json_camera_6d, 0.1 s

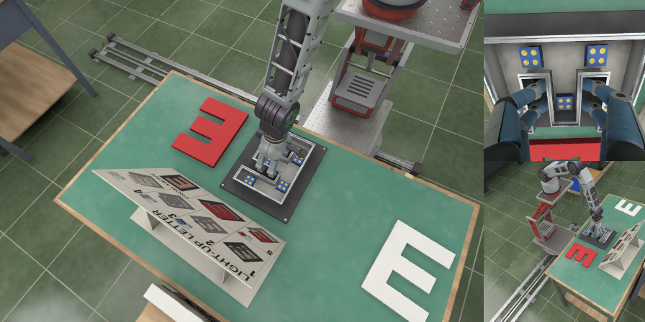R 95 0 844, 7 45 89, -52 78 -35, 45, tips 18 -30 145, 18 31 146, -18 31 146, -18 -30 146. Base. Camera 801, -7 -45 -89
{"arm": {"position": [0.095, 0.000, 0.844], "rotation": [0.852, 0.437, -0.288, -0.519, 0.780, -0.351], "gripper": 0.045, "thumb": [0.018, -0.030, 0.145], "index": [0.018, 0.031, 0.146], "middle": [-0.018, 0.031, 0.146], "ring": [-0.018, -0.030, 0.146]}, "base": [0.000, 0.000, 0.000]}

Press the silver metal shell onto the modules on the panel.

{"arm": {"position": [0.095, -0.003, 0.839], "rotation": [0.852, 0.437, -0.288, -0.518, 0.780, -0.351], "gripper": 0.030, "thumb": [0.018, -0.010, 0.140], "index": [0.018, 0.000, 0.135], "middle": [-0.018, 0.000, 0.135], "ring": [-0.018, 0.000, 0.136]}, "base": [0.000, 0.000, 0.000]}
